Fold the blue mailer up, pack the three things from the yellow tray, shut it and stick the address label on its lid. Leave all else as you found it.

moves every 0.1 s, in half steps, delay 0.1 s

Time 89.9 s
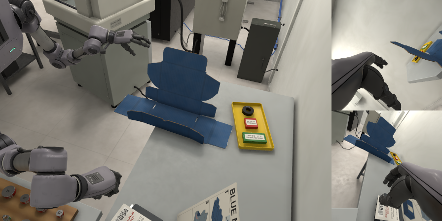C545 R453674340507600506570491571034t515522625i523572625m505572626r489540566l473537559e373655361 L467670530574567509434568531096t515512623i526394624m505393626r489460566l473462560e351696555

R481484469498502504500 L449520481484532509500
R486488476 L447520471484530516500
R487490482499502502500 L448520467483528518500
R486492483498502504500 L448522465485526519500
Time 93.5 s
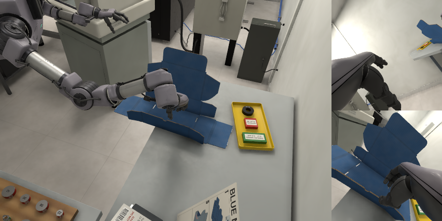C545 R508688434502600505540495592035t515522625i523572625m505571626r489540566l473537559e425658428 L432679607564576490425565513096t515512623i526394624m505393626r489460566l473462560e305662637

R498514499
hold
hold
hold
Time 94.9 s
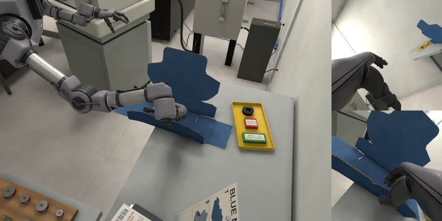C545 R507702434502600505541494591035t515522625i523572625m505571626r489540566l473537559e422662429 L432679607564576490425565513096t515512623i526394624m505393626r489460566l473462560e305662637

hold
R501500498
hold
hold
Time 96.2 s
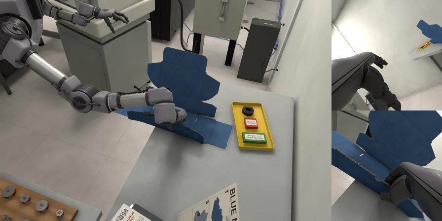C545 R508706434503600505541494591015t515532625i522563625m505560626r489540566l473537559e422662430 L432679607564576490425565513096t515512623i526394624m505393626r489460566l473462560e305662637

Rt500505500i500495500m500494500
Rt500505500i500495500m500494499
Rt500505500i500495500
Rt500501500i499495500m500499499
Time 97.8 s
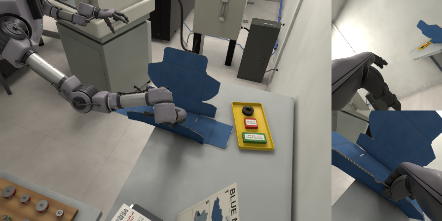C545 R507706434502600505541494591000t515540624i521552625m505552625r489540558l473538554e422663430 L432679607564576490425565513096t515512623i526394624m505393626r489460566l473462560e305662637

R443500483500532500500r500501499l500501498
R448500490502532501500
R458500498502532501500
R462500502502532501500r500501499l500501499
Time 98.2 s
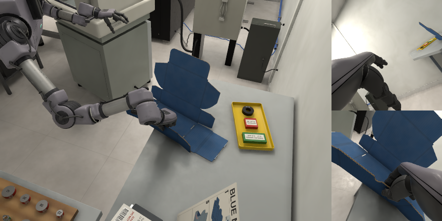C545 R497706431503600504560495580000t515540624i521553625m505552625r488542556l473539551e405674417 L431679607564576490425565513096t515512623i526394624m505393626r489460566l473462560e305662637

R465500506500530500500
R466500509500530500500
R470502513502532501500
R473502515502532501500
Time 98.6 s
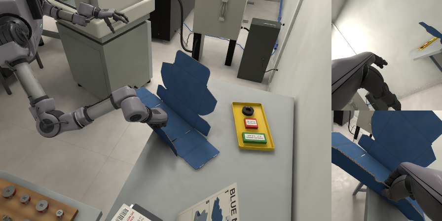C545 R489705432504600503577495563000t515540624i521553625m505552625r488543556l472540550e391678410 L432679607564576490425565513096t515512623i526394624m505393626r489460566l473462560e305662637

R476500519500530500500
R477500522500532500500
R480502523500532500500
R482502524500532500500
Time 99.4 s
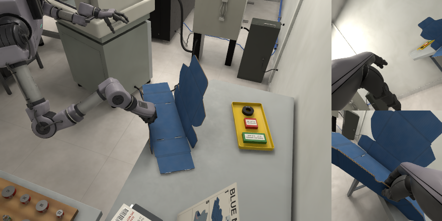C545 R480706442506600501598494519000t515540624i521553625m505552625r488543556l472540550e380691422 L432679607564576490425565513096t515512623i526394624m505393626r489460566l473462560e305662637

R492500535499532502500
R494500536500530500500
R498500538500530500500
R498502538499530502500
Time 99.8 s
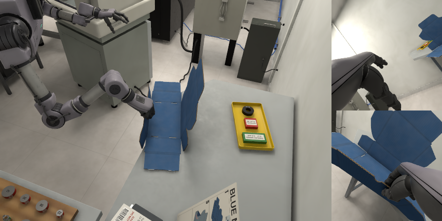C545 R478705448506600500600494498000t515540624i521553625m505552625r488543556l472540550e380698443 L432679607564576490425565513096t515512623i526394624m505393626r489460566l473462560e305662637

R500504534499528502500
R501506528499522502500
R500504516499512502500
Rt505528486m500484491
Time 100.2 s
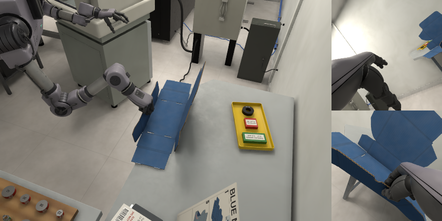C545 R478706456506600499597494475000t515540624i521553625m505552625r488543556l472540550e381700461 L432679607564576490425565513096t515512623i526394624m505393626r489460566l473462560e305662637

hold
hold
R498502508500506500500
R499502515500510500500
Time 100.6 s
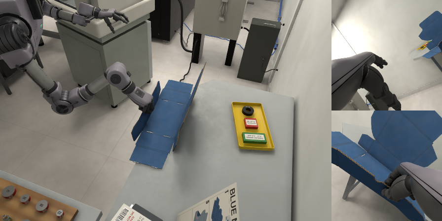C545 R478706457505600499596495473000t515540624i521553625m505552625r488543556l472540550e382700463 L432679607564576490425565513096t515512623i526394624m505393626r489460566l473462560e305662637

R499502515500508500500
hold
hold
hold
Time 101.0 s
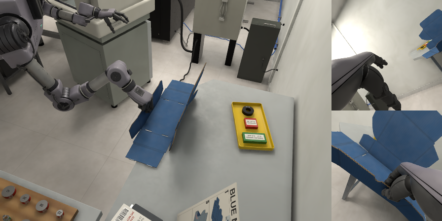C545 R477706459505600498595494468000t515540624i521553625m505552625r488543556l472540550e381699468 L432679607564576490425565513096t515512623i526394624m505393626r489460566l473462560e305662637

Rt504522491i499491496m500488494
Rt501508498i500497499m500496498
Rt500499500i500501500m500501500
hold
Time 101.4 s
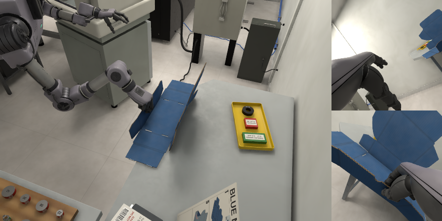C545 R477706459505600498595494468000t515540624i521553625m505552625r488543556l472540550e382699468 L432679607564576490425565513096t515512623i526394624m505393626r489460566l473462560e305662637

Ri500501500m500501500
Rt500500499i500501500m500501500
Rt500498500i500503500m500503500
Rt500493500i501508500m500509500r500499503l500499503
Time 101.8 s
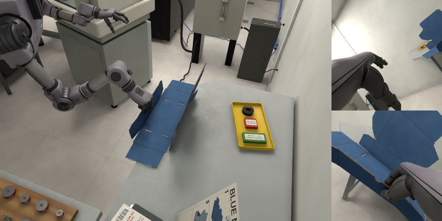C545 R477706459505600498595494468001t515538624i521555625m505554626r488543556l472540550e382699468 L432679607564576490425565513096t515512623i526394624m505393626r489460566l473462560e305662637

Rt500489500i501511500m500512499r500499505l501498505
Rt500488500i501512501m500512500r500499506l501498507
Rt500489500i501511500m500511500r500499506
Rt500489500i501511500m500510500r500499505l500500504
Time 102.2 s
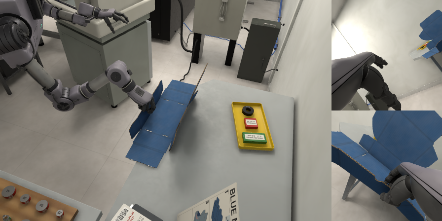C545 R477706459505600498595494468022t515528624i522565625m505565625r488542560l473538555e381699468 L432679607564576490425565513096t515512623i526394624m505393626r489460566l473462560e305662637

Rm500508500r500499504
hold
hold
hold
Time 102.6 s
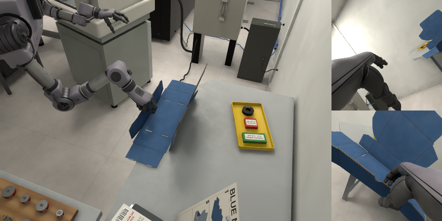C545 R477706459505600498595494468043t515518624i523576625m505576625r489540566l473538559e381699468 L432679607564576490425565513096t515512623i526394624m505393626r489460566l473462560e305662637

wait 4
R500496500
R500482500
R500462500
R500436500
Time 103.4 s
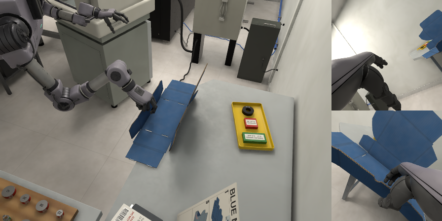C545 R477705459505600498595494468044t515517624i523576625m505576625r489540566l473538559e382699468 L432679607564576490425565513096t515512623i526394624m505393626r489460566l473462560e305662637

R500422500
R501448498
R500482500
hold
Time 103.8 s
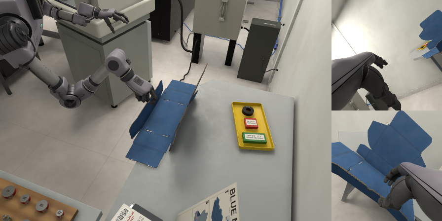C545 R477691459506600498595494468044t515517624i523576625m505576625r489540566l473538559e390696470 L432679607564576490425565513096t515512623i526394624m505393626r489460566l473462560e305662637

hold
Rt500498500i500502500m500502500 L517500539507486499500i500501500m500501500
Rt500495500i500505500m500505500 L535504578514472499500
Rt500492500i501508500m500509500 L542510594516466500500
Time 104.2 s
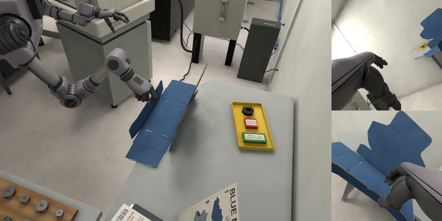C545 R477691459505600498595494468045t515517624i523577625m505577625r489540566l473538559e390696470 L433679611564576494424564511096t515512623i526395624m505394626r489460566l473462560e306663637

R501500498t500490500i501510500m500510500 L540516590516466504500
Rt500489500i501511500m500511500 L538526585515468510500
Rt500488500i501511500m500511500 L538536580515470515500
Rt500488500i501510500m500511500 L542548564513474523500
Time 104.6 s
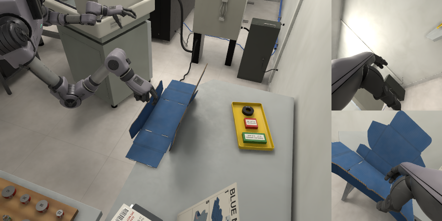C545 R477691459505600498595494468066t515506624i524588625m505588625r489540566l473538559e390696470 L442683632560578518421561499096t515512623i526395624m505394626r489460566l473462560e315678628

Rt500488500i501511500m500511500 L548558546509480530500
Rt500489499i501511499m500511500 L551562514504492534500
L553562490502502538500
L556556469501512535500
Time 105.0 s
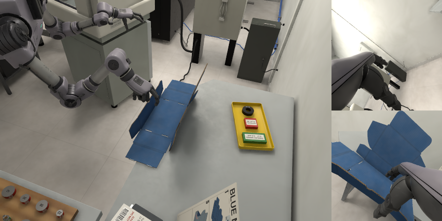C545 R477691459505600498595494468096t515491624i526603625m505602626r489540566l473538559e390696470 L451695643539587530411544491096t515512623i526395624m505394626r489460566l473462560e335692613

L554546455499520531500
L551538444496524528500
L548530437496526525500
L545522434496530523500
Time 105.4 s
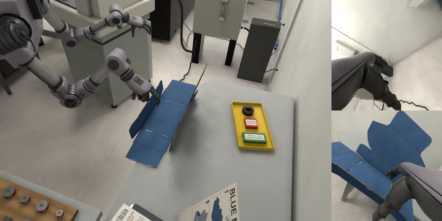C545 R477691459505600498595494468096t515488623i526606624m505606626r489540566l473538559e390696470 L462707633521594526402521504096t515512623i526395624m505394626r489460566l473462560e357695600

L544516433497532521500
L542510432497532519500
L541506429496534516500
L538502430495534513500
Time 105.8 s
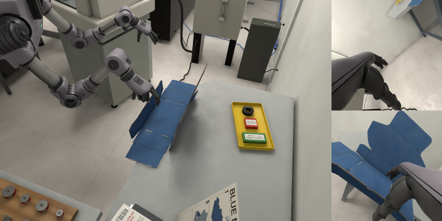C545 R477691459505600498595494468096t515488623i526606624m505606626r489540566l473538559e390696470 L471711618511597520404505527096t515512623i526395624m505394626r489460566l473462560e373692590

L534498430493534512500
L532494429494536511500
L530490432495534509500
L529486429495536509500
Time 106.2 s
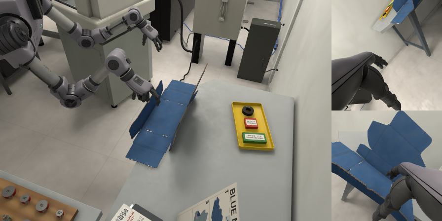C545 R477691459505600498595494468096t515488623i526606624m505606626r489540566l473538559e390696470 L479711602506599514414498552096t515512623i526395624m505394626r489460566l473462560e386686583

L528482429493536508500
L524478431494536506500
L521476432494536506500
L519474433493536505500
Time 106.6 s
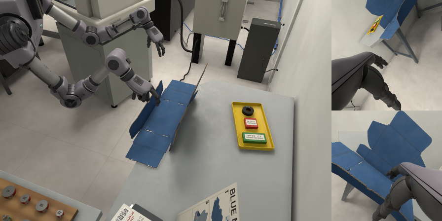C545 R477691459505600498595494468096t515488623i526606624m505606626r489540566l473538559e390696470 L485707586503599510432495573096t515512623i526395624m505394626r489460566l473462560e396678577

L516472433494536503500
L513468434494536503500
L511466433492536502500
L508464436492536502500
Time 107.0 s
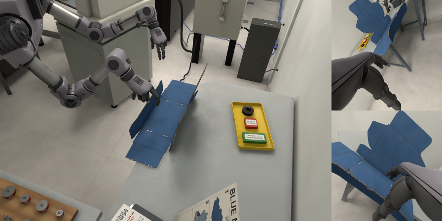C545 R477691459505600498595494468096t515488623i526606624m505606626r489540566l473538559e390696470 L488701571502600504455497589096t515512623i526395624m505394626r489460566l473462560e404669572

L504464443492534502500
L501476464495520502500
L501492489497506501500
hold
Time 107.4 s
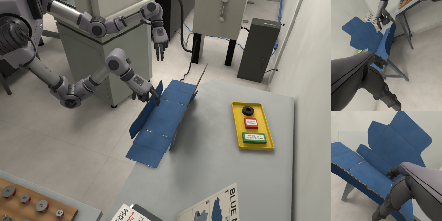C545 R477691459505600498595494468096t515488623i526606624m505606626r489540566l473538559e390696470 L490694559501600499477501597096t515512623i526395624m505394626r489460566l473462560e410660568

hold
hold
hold
hold
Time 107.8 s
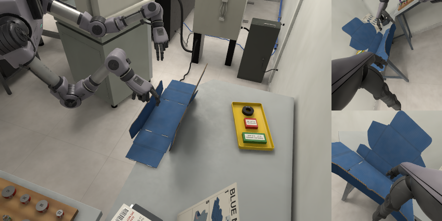C545 R477691459505600498595494468096t515488623i526606624m505606626r489540566l473538559e390696470 L490694559501600498477502597096t515512623i526395624m505394626r489460566l473462560e410660569

hold
B500500498
B502501491
B505503479
B508506466
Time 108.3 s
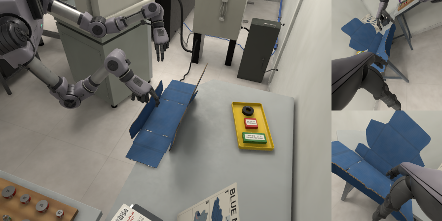C545 R476691457505600498594494466096t515488623i526606624m505606626r489540566l473538559e390696469 L491694557501600498479502598096t515512623i526395624m505394626r489460566l473462560e411660568

B510508454
L500500500 B513509444
B515510437
B516511430
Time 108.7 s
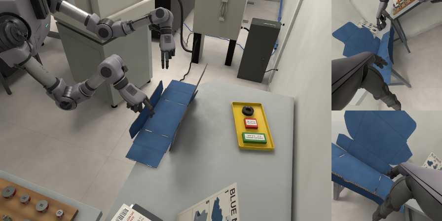C545 R471691440505600498588494453096t515488623i526606624m505606626r489540566l473538559e387696466 L500694537500600498494502600096t515512623i526395624m505394626r489460566l473462560e422660561

B517511427
B517511425
B516511429
B516511431
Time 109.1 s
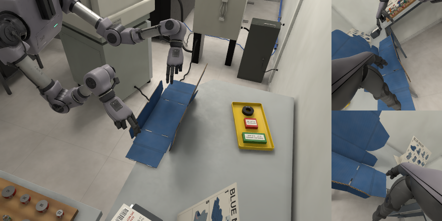C545 R458691418504600497575494434096t515488623i526606624m505606626r489540566l473538559e382696461 L508694505500600498516502599096t515512623i526395624m505394626r489460566l473462560e437660547

B514510439
B512508447
B510507457
B507505469
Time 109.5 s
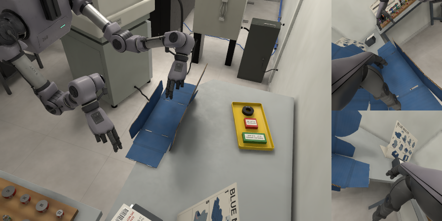C545 R444691402504600496562494422096t515488623i526606624m505606626r489540566l473538559e377696459 L509694479499600498534502594096t515512623i526395624m505394626r489460566l473462560e447660532

B504503481
hold
hold
hold
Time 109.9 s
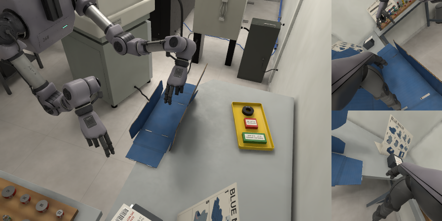C545 R440691398503600495558494419096t515488623i526606624m505606626r489540566l473538559e375696458 L508694472499600498538502592096t515512623i526395624m505394626r489460566l473462560e450660526

hold
hold
hold
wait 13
R499508497499484502500 L500498500
